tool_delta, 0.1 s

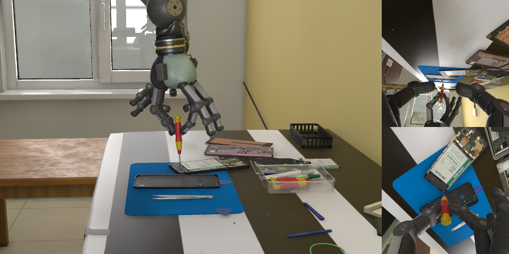R -24 250 1094, 10 99 -4, 92 -11 -39, 5, tips 0 -13 144, 23 78 145, 0 10 145, -23 78 145. L -33 263 1324, 4 71 -71, 100 0 5, 29, tips 0 24 129, 23 -102 129, 0 -23 131, -23 -103 129. Base. Camera 1051, 0 22 97, 100 0 0

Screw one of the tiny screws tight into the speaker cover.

R500498501499494558495t500519491i500500500m500470482r500500500 L500500500500500500500t500500500i500501501m500500500r500500500 B500500500
